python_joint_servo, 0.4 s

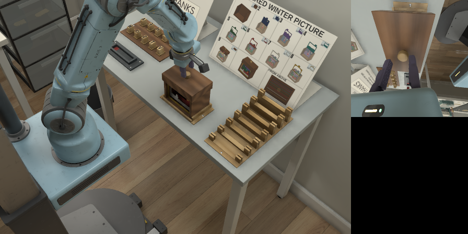R joints 38 24 35 126 -35 37 -100, 462 -69 170, 9 0 -100, -96 -26 -8, 38. Torso joints 510. Camera -168 -731 1040, 42 48 -77, 74 -67 -1
arm.servo_j([0.667, 0.416, 0.607, 2.191, -0.606, 0.647, -1.740])
arm.gripper.move(0.038)
torso.move(0.510)

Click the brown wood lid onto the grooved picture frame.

arm.servo_j([0.804, 0.269, 0.726, 2.124, -0.483, 0.866, -1.980])
